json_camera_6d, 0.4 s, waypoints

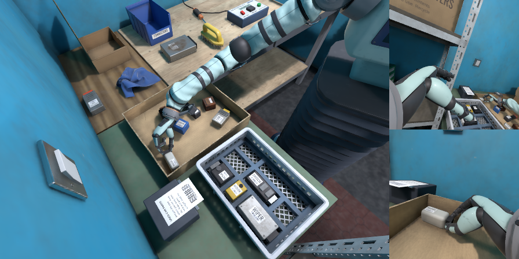R -97 75 667, 18 95 25, -83 28 -48, 5, tips 12 27 104, 13 53 105, 5 37 58. L 415 110 274, -66 -30 68, 72 -51 47, 81, tips 13 10 103, 18 -89 104, 3 -89 105. Base. Camera 1525, -7 -53 -84
{"right": {"position": [-0.097, 0.075, 0.667], "rotation": [0.524, 0.118, -0.843, -0.832, 0.283, -0.477], "gripper": 0.005, "thumb": [0.012, 0.027, 0.104], "index": [0.013, 0.053, 0.105], "middle": [0.005, 0.037, 0.058]}, "left": {"position": [0.415, 0.110, 0.274], "rotation": [-0.203, -0.807, -0.555, 0.720, -0.507, 0.473], "gripper": 0.081, "thumb": [0.013, 0.010, 0.103], "index": [0.018, -0.089, 0.104], "middle": [0.003, -0.089, 0.105]}, "base": [0.000, 0.000, 0.000]}

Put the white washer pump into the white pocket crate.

{"right": {"position": [-0.086, 0.069, 0.669], "rotation": [0.524, 0.113, -0.844, -0.831, 0.284, -0.478], "gripper": 0.000, "thumb": [0.015, 0.043, 0.099], "index": [0.016, 0.038, 0.100], "middle": [0.005, 0.037, 0.054]}, "left": {"position": [0.415, 0.110, 0.275], "rotation": [-0.204, -0.806, -0.556, 0.720, -0.508, 0.473], "gripper": 0.081, "thumb": [0.013, 0.010, 0.103], "index": [0.018, -0.089, 0.104], "middle": [0.003, -0.089, 0.105]}, "base": [0.000, 0.000, 0.000]}
